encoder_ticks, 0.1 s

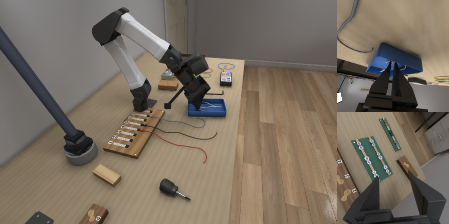R joints -45 -7 129 52 47 53, 315 -355 110, 54 43 -73, 84 -22 49, 75. L joints -15 -22 149 20 102 20, 295 387 22, 45 35 -82, -62 79 -1, 9. Camera 484 -270 512, -36 71 -60, 91 41 -6
1535,1971,3518,2636,2582,2652,75,1876,1802,3744,2277,3214,2271,9

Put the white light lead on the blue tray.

1535,1971,3518,2636,2582,2652,75,1876,1803,3745,2262,3213,2268,0
